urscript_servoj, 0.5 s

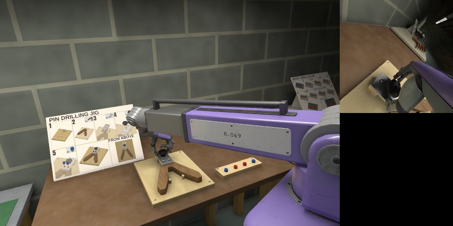R joints -8 84 160 -35 -97 109, 673 -18 83, -1 0 -100, -19 -98 0, 52, tips 15 14 122, 23 81 123, 6 81 123, -9 32 78, -18 32 70. Torso joints 707. Base. Camera -18 479 541, 74 -60 -31, -64 -76 -7
servoj([-0.1456, 1.4730, 0.160, -0.6028, -1.6990, 1.9003])
rq_move(111)
set_thumb([0.015, 0.014, 0.122])
set_index([0.023, 0.081, 0.123])
set_middle([0.006, 0.081, 0.123])
set_ring([-0.009, 0.032, 0.078])
set_little([-0.018, 0.032, 0.070])
set_torso([0.707])
set_base([0.000, 0.000, 0.0000])

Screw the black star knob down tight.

servoj([-0.0569, 1.4519, 0.046, -0.4458, -0.9629, 0.8062])
set_thumb([0.016, 0.013, 0.122])
set_ring([-0.009, 0.031, 0.077])
set_little([-0.018, 0.032, 0.071])
